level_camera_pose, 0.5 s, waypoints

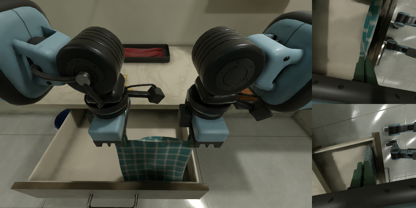R 90 294 167, 1 100 0, -1 0 -100, 4. L -83 295 169, -1 100 0, 0 0 -100, 3. Base. Head 0 45. Camera 1202, 0 71 71, 100 0 0
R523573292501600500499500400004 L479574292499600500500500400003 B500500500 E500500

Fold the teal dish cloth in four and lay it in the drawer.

R523576300501600500499500400005 L479577300499600500500500400003
